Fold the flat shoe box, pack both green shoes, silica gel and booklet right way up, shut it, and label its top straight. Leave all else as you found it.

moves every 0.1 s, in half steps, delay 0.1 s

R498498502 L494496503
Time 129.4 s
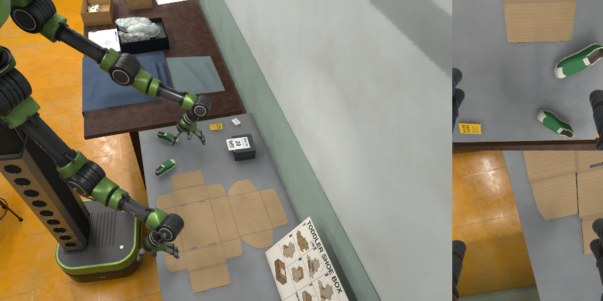C550 R441824385500600500599500514126t500425646i512574647m488574647e383746423 L462807518500600500401500486126t500575645i512426647m488426647e402716537

L511504505499496488500
L537518506495492470500
L548532519491488457500
R496496502 L540536536491484451500
L514528553491484453500
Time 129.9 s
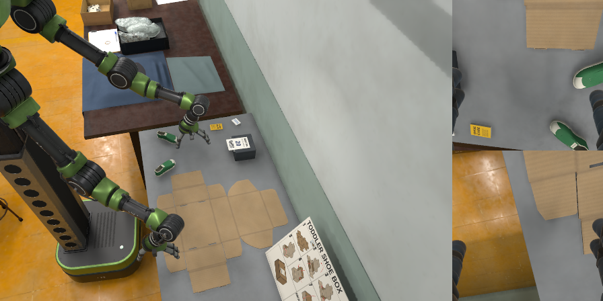C550 R442825385500600500599500514126t500425646i512574647m488574647e383746423 L469810520516599498403515481126t500575645i512426647m488426647e398723539

L483514564491484455500
L459500569491486459500
L439480571493484456500
L427460570493484454500
L435458553494486462500
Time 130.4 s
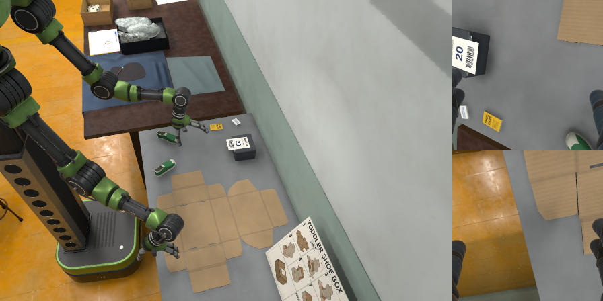C550 R441824385500600500599500514126t500425646i512574647m488574647e383746423 L465811533547588496415543469126t500575645i512426647m488426647e371747548

L457470533
hold
hold
hold
hold
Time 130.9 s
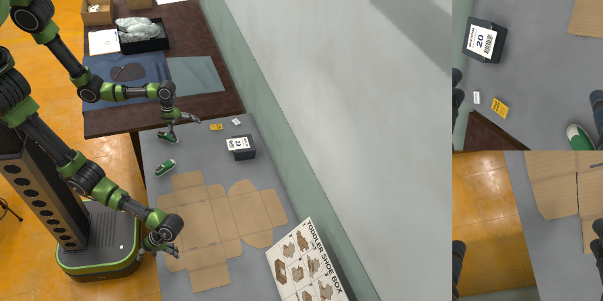C550 R441824385500600500599500514126t500425646i512574647m488574647e383746423 L459806538558581496423553464126t500575645i512426647m488426647e353755552

hold
hold
L494496503
L494496503
hold
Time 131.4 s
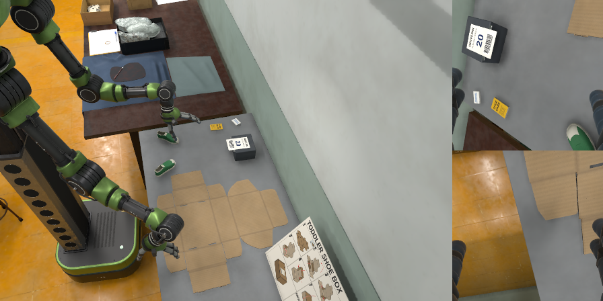C550 R441824385500600500599500514126t500425646i512574647m488574647e383746423 L459806538558581496423553464126t500575645i512426647m488426647e353755552

L496498502
hold
hold
hold
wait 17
R528504517494510479500t500506500i500494500m500494500 L472498523490476503500t500493500i500507500m500507500
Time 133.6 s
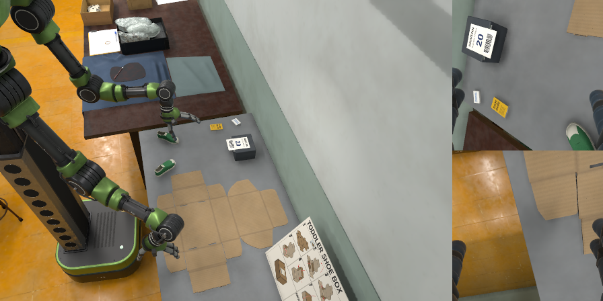C550 R441824385500600500599500514126t500425646i512574647m488574647e383746423 L458806539558581496423553464126t500575645i512426647m488426647e353755552

R560510534487522457500t500512500i500488500m500488500 L446496544479452506500t500488500i500512500m500512500
R580508548486532441500i500489500m500489500 L424496557471436511500t500488500i500511500m500511500
R581498558489538439500t500511499i500490499m500490499 L414492558467430514500t500489500i500511500m500511500
R562488572498548446500t500511500i500489500m500489500 L407488550466430516500t500489500i500511500m500511500
R540480586507554453500t500511500i500489500m500489500 L404486543464432518500t500489500i500511500m500511500
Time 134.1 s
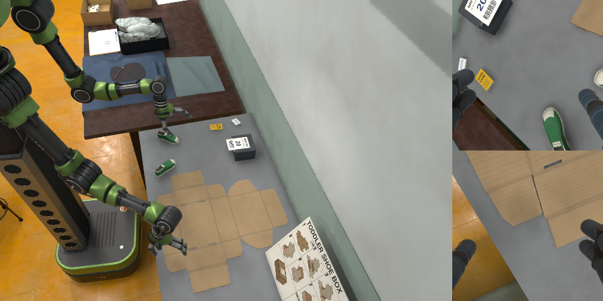C550 R454826392526596491596474499106t500438646i512561647m488561647e377750429 L448806547554584503437542435106t500562646i512439647m488439647e343758554

R515476599516560462500t500512500i500488500m500488500 L401482531462434520500t500489500i500511500m500511500
R496472609523564471500t500511498i500489498m500489498 L398478523462434520500t500489498i500511498m500511498
R477466617530564479500t500511493i500489493m500489493 L393470514460436522500t500489494i500511494m500511494
R463462621534564484500t500512487i500488487m500488487 L390464504458438525500t500488488i500512488m500512488
R449460624539562492500t500513486i500488486m500488486 L389456494457440527500t500488486i500512486m500512486
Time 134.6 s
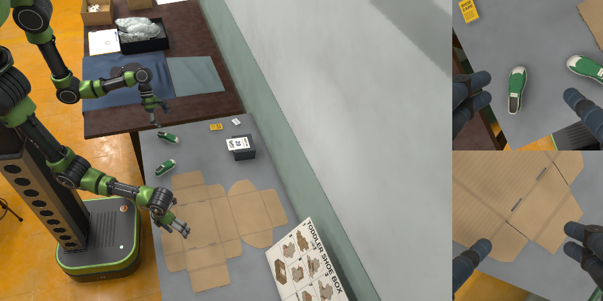C550 R458821412545588483576452456070t500456644i512543645m488543645e363756437 L427802553539592502475512404070t500544644i512457645m488457645e325759553

R439458623542558497500t500510491i500491492m500491492 L394454487456444525500t500489489i500511489m500511489
R431454622543554503500t500506498i500496499m500496499 L426466488468462520500t500495498i500503499m500503499
R425452619543548507500t500501498i500499498m500499498 L461482492483480510500t500499498i500501498m500501498
R418450614542542514500t500502498i500498498m500498498 Lt500496497i500505498m500505498
R415450610542538518500t500501498 Lt500488492i500512494m500512494
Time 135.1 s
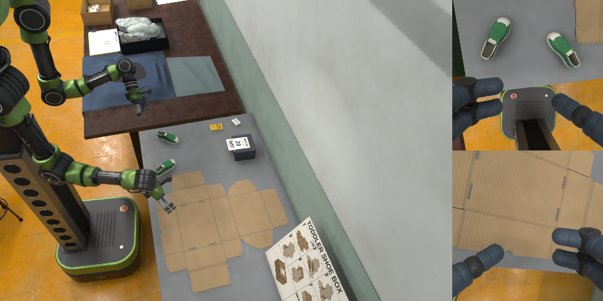C550 R446812438541591490548469418044t500469631i512530633m488530633e346759443 L408794551526596488509485402045t500531632i512469633m488469633e311758549

R415444606542536519500t500502499i500498499m500498499 Lt500499499i500501499m500501499
R413440602542534519500t500501500 L498498500
R410434598543530521500i500499500m500499500 Lt500505503i500495502m500495502
R413436590539526522500
R439452563528516517500
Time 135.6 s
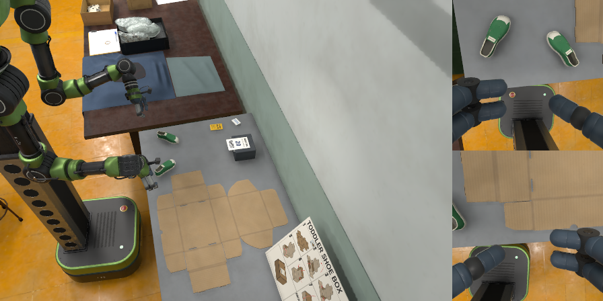C550 R428800461528596509525501403040t500471629i512528630m488528630e331759444 L408794551526596488510485402039t500529629i512473630m488473630e311758549

R467474534
hold
hold
hold
hold
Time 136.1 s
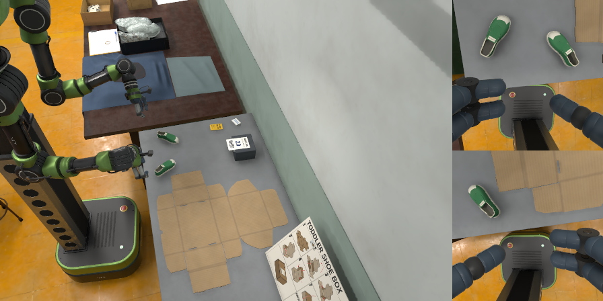C550 R420794470522596518518515403040t500471629i512528631m488528631e326759444 L408794551526596488510485402040t500529629i512472631m488472631e311758549

hold
hold
R496498498 L498500498
R496498498 L500500498
hold
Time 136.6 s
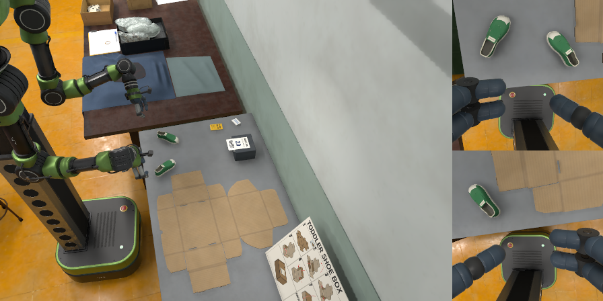C550 R420794470521596519518515403040t500471629i512528631m488528631e326759444 L408794551526596488510485402040t500529629i512472631m488472631e311758549

hold
hold
hold
B502495501
B504487502
B507478504
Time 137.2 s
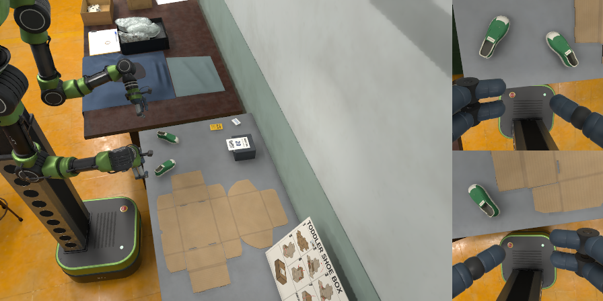C550 R420794469522596518518515403040t500471629i512528631m488528631e326758444 L408794551526596487510484402040t500529629i512472631m488472631e311758548

B510469506
B514460507
B516453508
L502500496 B518447509
B519442510
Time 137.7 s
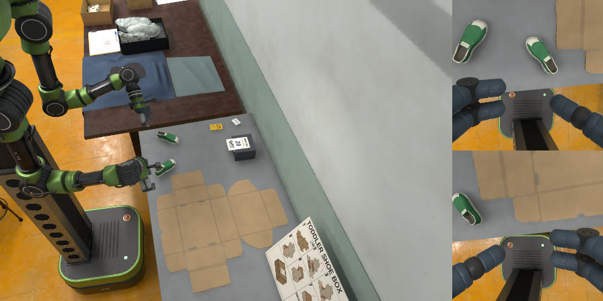C550 R430794452521596519520515403040t500471629i512528631m488528631e336758427 L416794533526596488512485402040t500529629i512472631m488472631e318758531

B520439511
B521437511
B522435511
B522435512
B522437512
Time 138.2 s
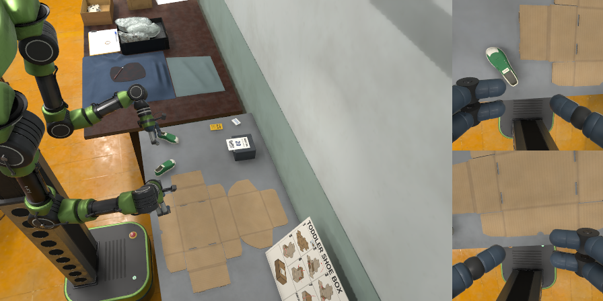C550 R448794425520596520524515404040t500471629i512528631m488528631e355758397 L431794506527596489516485403040t500529629i512472631m488472631e333758500

B520440510
B519445509
B517450509
B515456508
B512464507
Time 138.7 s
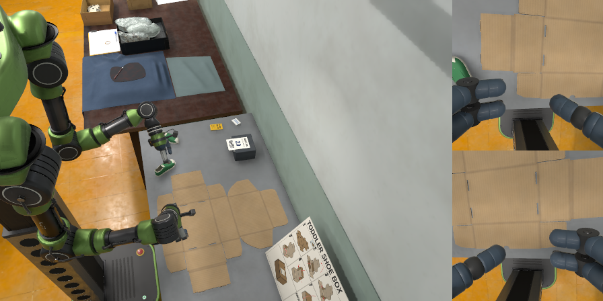C550 R465794403519596521528515405040t500471629i512528631m488528631e374758369 L445794483527596491520485403040t500529629i512472631m488472631e348758471

B509473505
B506481503
B503490501
hold
hold
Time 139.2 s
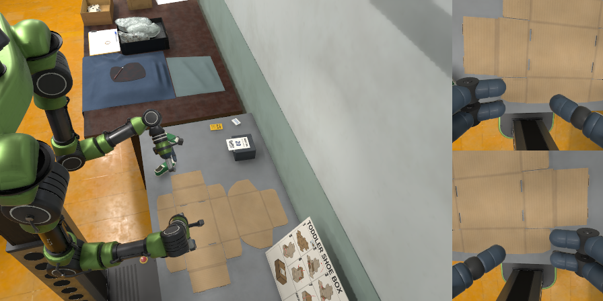C550 R473794392519596521529515406040t500471629i512528631m488528631e382758357 L451794472527596491521485403040t500529629i512472631m488472631e355758459

hold
hold
hold
hold
hold
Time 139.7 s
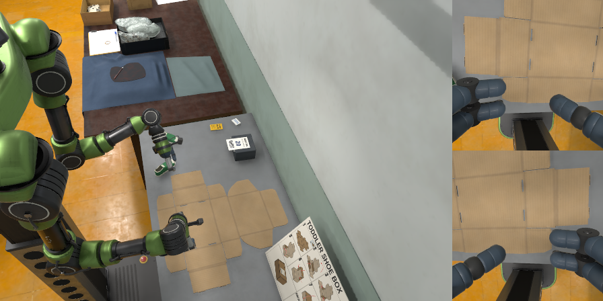C550 R472794394519596521529515405040t500471629i512528631m488528631e382758357 L451794473527596491521485404040t500529629i512472631m488472631e355758459

hold
hold
hold
R498502500 L498504500
R498514498e500514500 L498514498e500514500
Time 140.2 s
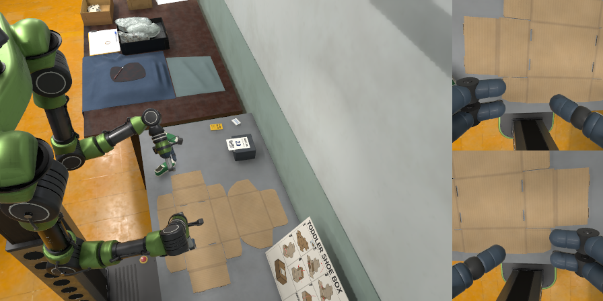C550 R472794393519596521529515405040t500471629i512528631m488528631e382758357 L451794473527596491521485404040t500529629i512472631m488472631e355758459

R498530498e500530500 L498528498e500530500
R498546498e500546500 L498544498e500546500
R498558500e498552500 L498558500e500552500
R498560500e498554500 L498562500e500554500
R498560500e498554500 L498560500e498554500
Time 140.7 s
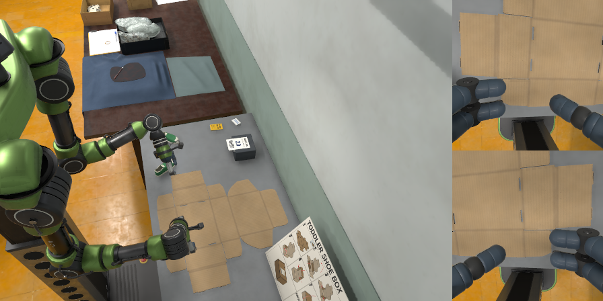C550 R472803393519596521529515405040t500471629i512528631m488528631e382765357 L451803473527596491521485403040t500529629i512472631m488472631e355765459

R498556500e500554500 L498556500e500554500
R498552500e500554500 L498552498e500554500
R498552498e500554500 L498552498e500554500
R498550498e500554500 L498550498e500554500
R498552498e500554500 L498552500e500554500
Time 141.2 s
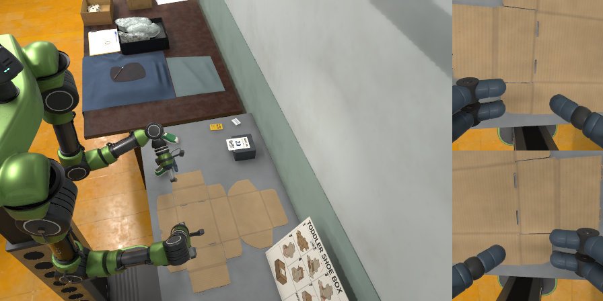C550 R472815393519596521529515405040t500471629i512528631m488528631e382776357 L451815473527596491521485404040t500529629i512472631m488472631e354776459

R498552500e500554500 L498552500e500554500
R498552500e500554500 L498552500e500554500
R498544500e502554500 L498544500e502554500
R498532500e502546500 L498532500e502546502
hold
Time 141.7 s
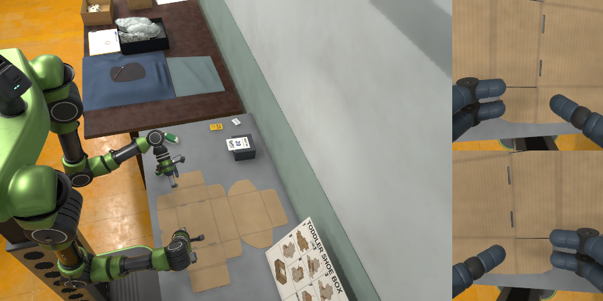C550 R472826393519596521529515405040t500471629i512528631m488528631e382788357 L451826473527596491521485404040t500529629i512472631m488472631e355788459

hold
hold
hold
R479532490497500508500 L476532499497500508500
R458564481496500519500 L454566499496500519500
R443590472493500527500 L438590501493500527500
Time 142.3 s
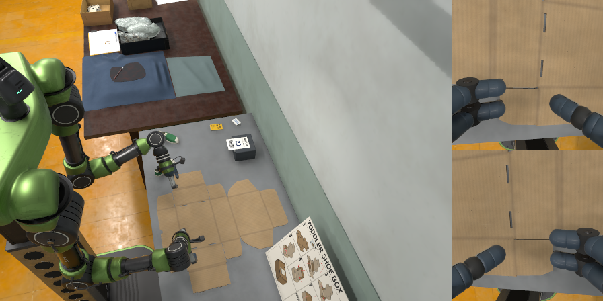C550 R472828393518596521529515405040t500471629i512528631m488528631e382791357 L450828473526596491521485404040t500529629i512472631m488472631e355791459

R438596471493502529500 L434596501493500529500
R443594474493502527500 L438594501493500527500
R449590477494500523500 L446590500494500523500
R466580484496500515500 L464580500
R481568490 L480566500499500508500
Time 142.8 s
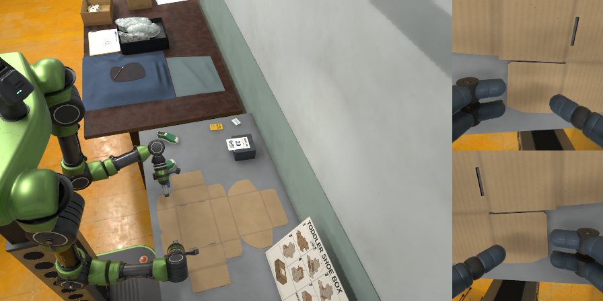C550 R461846388501599517526516405040t500471629i512528631m488528631e378791358 L438846473509599486524484404040t500529629i512472631m488472631e353791457

R492544497 L492544499
hold
R498506500500500500500 L498506500
hold
hold
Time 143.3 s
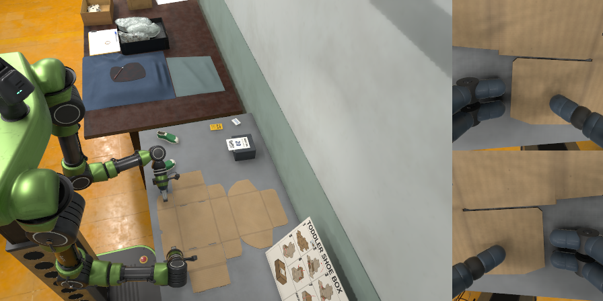C550 R457857386496599515525516404040t500471629i512528631m488528631e379791358 L435857473504599485525484404040t500529629i512472631m488472631e353791457

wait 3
R500498500 L500500498
L502500498
hold
R500500500
hold
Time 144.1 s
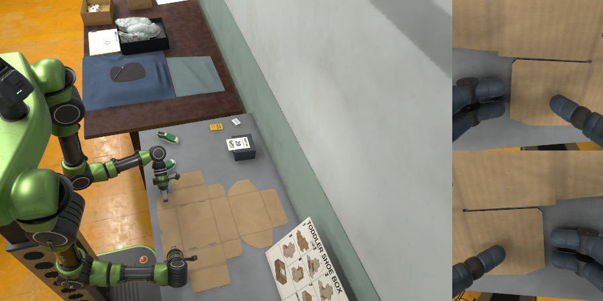C550 R457857386496599515525516404040t500471629i512528631m488528631e379791358 L435857473504599485525485404040t500529629i512472631m488472631e353791457

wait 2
L498500500
R498502498
L498502500
R498504498 L498504500
R498504500 L498504500
R498504500 L498504500
R500504500 L498504500
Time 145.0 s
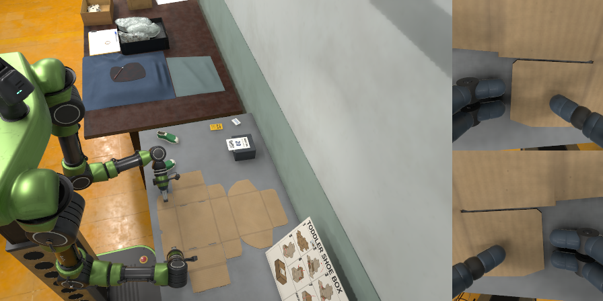C550 R457858386496599515525516404040t500471629i512528631m488528631e379791358 L435857473504599485525485404040t500529629i512472631m488472631e354791458

R500504500 L498506500
R498504500
R498506498 L498504500
R498500500 L498500500
R498498500
Ri500501501m500501501 Lm500499501
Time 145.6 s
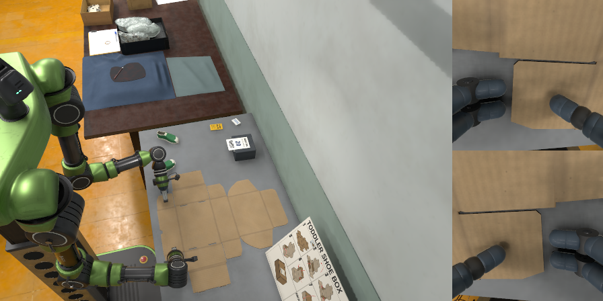C550 R458858386496599515525515404039t500471629i512527630m488527630e379791358 L435858473504599485525485404039t500529629i512473630m488473630e354791458

Li500499501
hold
Lm500498501
L498500498i500498501
R497502506 L499500492
R495502513 L502502486498500500500
R492502517 L502502482
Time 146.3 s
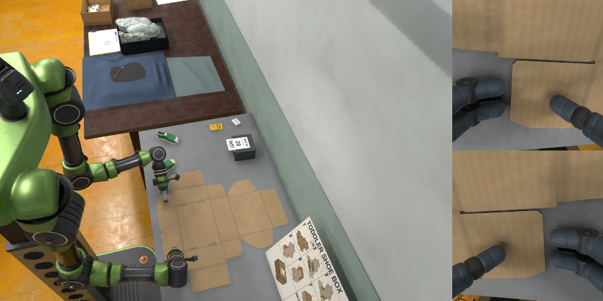C550 R457858387496599515525516404040t500471629i512528631m488528631e379791358 L435858473504599485525485404040t500529629i512471631m488471631e353791458

R492502517 L502502482
hold
R497500506 L501500492i500501500
R498498504 L499498494m500502500
R498492504 L500492496i500503500m500503500
